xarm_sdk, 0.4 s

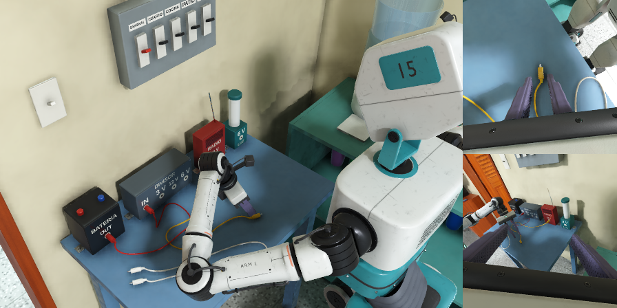R 301 -323 394, 58 71 -39, 60 -70 -39, 128. L 398 139 62, -13 -42 -90, -95 30 0, 30. Base. Camera -209 812 1111, 52 -52 -68, -69 -72 1
right.set_servo_cartesian([301.1, -323.4, 393.9, -134.8, -56.5, 0.4])
right.set_gripper_position(850)
left.set_servo_cartesian([397.8, 138.6, 61.6, -179.8, -26.3, -107.6])
left.set_gripper_position(200)
base.move(0.0, 0.0, 0.0)

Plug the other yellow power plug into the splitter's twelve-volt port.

right.set_servo_cartesian([301.1, -323.6, 393.8, -134.8, -56.5, 0.4])
left.set_servo_cartesian([394.1, 137.5, 54.6, -180.1, -26.2, -107.4])
base.move(-0.1, 0.0, 0.0)
